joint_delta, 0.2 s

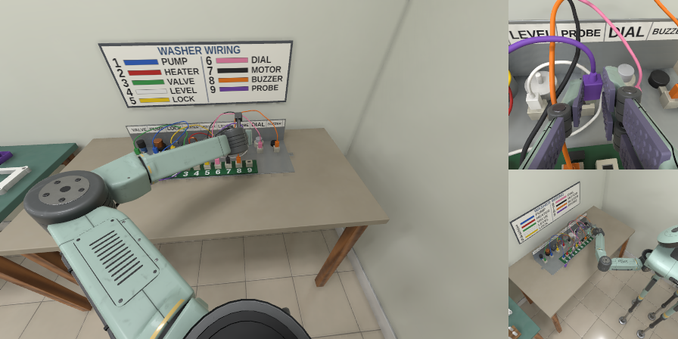R joints -55 100 95 108 141 46 -76, 919 -20 134, 88 -12 -47, -11 -99 4, 17. Torso joints 600. Base. Head -5 42. Camera 239 -7 554, 74 -6 -67, -9 -100 0

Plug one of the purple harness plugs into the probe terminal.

R532454526431547460510483 B500500500 E499500
